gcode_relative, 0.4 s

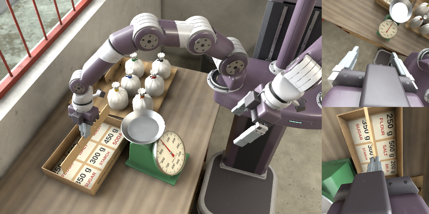R 353 -631 937, 20 -2 -98, -11 -99 0, 2. L 364 -116 1197, 10 -46 -88, -98 -22 0, 94. Base. Camera 922 -148 1862, -63 -21 -75, -31 95 -1

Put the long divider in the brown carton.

T1 G91 G1 X-0.2 Y-0.1 Z-12.2 A0.0 B0.0 C0.6 S0.0
T2 G91 G1 X-0.4 Y0.3 Z0.2
